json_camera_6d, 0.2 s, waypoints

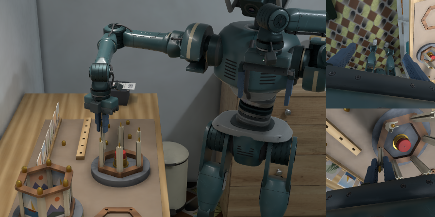R -212 69 1685, -2 91 42, 89 21 -41, 14. L 262 -31 1262, -2 91 42, -93 -18 33, 110. Base. Camera 934, 2 -91 -42
{"right": {"position": [-0.212, 0.069, 1.685], "rotation": [0.454, -0.369, 0.811, 0.891, 0.206, -0.405], "gripper": 0.014}, "left": {"position": [0.262, -0.031, 1.262], "rotation": [-0.376, 0.380, -0.845, -0.926, -0.176, 0.333], "gripper": 0.110}, "base": [0.000, 0.000, 0.000]}

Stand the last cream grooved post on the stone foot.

{"right": {"position": [-0.212, 0.074, 1.687], "rotation": [0.455, -0.370, 0.810, 0.890, 0.206, -0.406], "gripper": 0.010}, "left": {"position": [0.262, -0.031, 1.262], "rotation": [-0.376, 0.380, -0.845, -0.926, -0.176, 0.333], "gripper": 0.110}, "base": [0.000, 0.000, 0.000]}
